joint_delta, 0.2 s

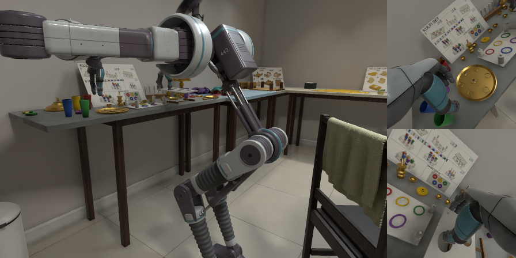R joints 143 68 -109 138 54 -77 79, 610 -248 927, 4 -6 -100, 100 -8 5, 62, tips 22 16 153, 34 98 155, 9 99 154. L joints 122 79 -84 137 68 -65 44, 582 260 939, 1 0 -100, -94 33 -1, 57, tips 21 -19 153, 34 -97 154, 9 -97 154. Torso joints 327. Base. Camera -550 932 1047, 60 -77 -24, -79 -61 0

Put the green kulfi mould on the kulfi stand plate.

R524498485498526565417485t502530495i499484498m499484496 L505567510480559524406501t500501500i500500500m500500500 T495 B500500500
